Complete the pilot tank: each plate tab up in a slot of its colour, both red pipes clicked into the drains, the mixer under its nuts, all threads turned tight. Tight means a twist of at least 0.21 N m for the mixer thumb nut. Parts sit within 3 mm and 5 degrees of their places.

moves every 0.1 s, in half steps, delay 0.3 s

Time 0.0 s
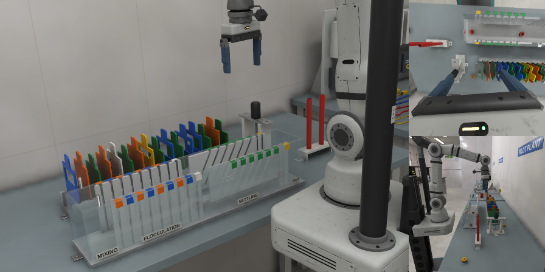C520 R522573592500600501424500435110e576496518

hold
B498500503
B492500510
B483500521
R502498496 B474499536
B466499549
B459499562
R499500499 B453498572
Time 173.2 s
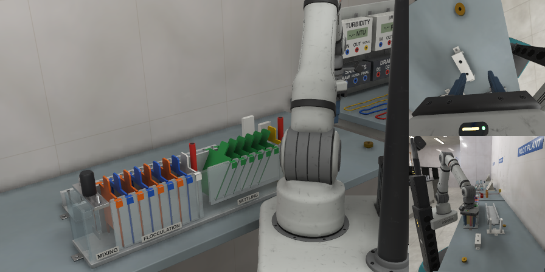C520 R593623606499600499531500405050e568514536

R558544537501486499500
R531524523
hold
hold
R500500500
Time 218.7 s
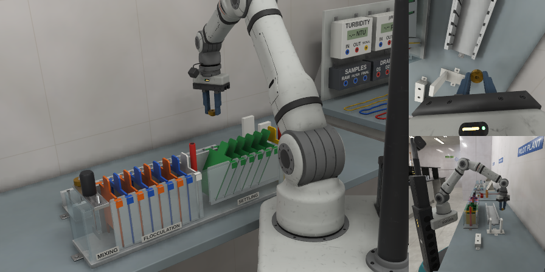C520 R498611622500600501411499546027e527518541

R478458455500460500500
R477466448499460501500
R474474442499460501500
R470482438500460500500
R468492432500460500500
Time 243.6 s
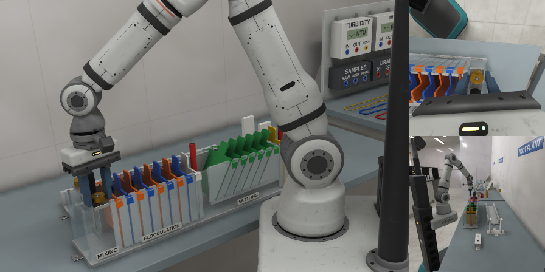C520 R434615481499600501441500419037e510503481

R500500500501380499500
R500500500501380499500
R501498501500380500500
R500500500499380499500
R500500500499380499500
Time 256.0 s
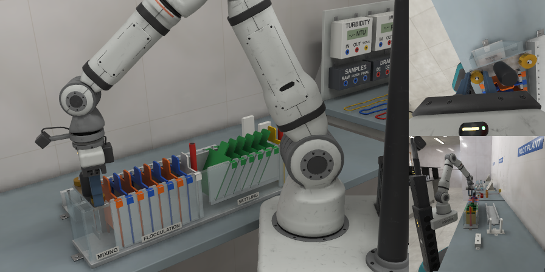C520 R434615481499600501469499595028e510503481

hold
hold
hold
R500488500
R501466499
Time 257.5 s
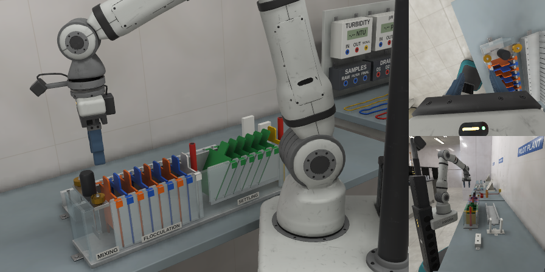C520 R441584471499600501468499595060e529497479

hold
hold
hold
R500502500
hold
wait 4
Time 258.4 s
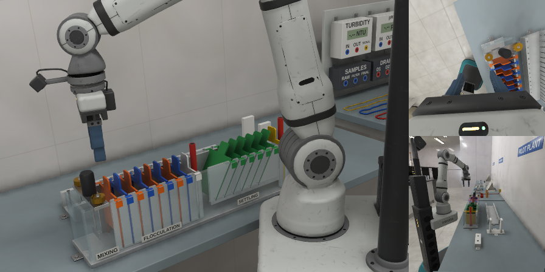C520 R441584470499600501468499595060e529497479

hold
hold
hold
hold
hold
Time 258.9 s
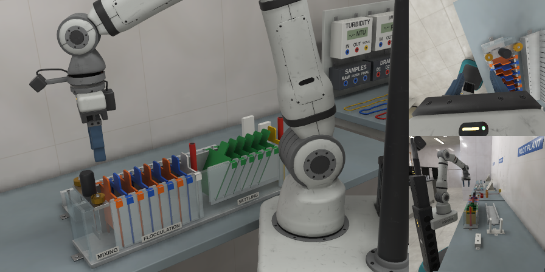C520 R441584470499600501468499595060e529497479

hold
hold
hold
hold
hold
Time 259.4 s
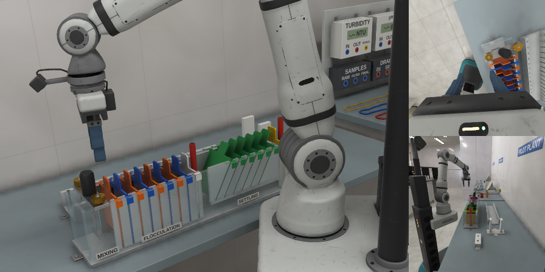C520 R441584471499600501468499595060e529497479

done
